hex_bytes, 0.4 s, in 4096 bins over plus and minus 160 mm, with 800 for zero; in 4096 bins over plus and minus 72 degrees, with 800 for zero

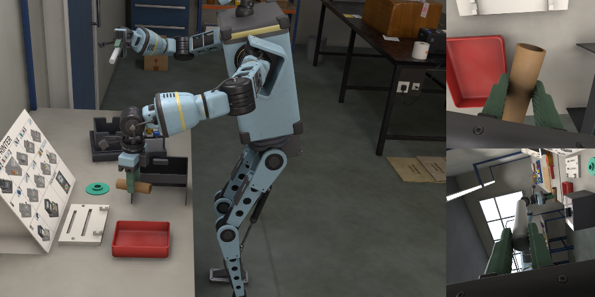R -381 609 2085, 4 0 -100, 0 100 0, 20. L -210 815 1382, 1 100 0, 22 -1 98, 30. Base. Camera 959, 3 44 90, 100 -7 0

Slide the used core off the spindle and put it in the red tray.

800800800800800800FFF5E8474A3E7FA803691BFD800800800
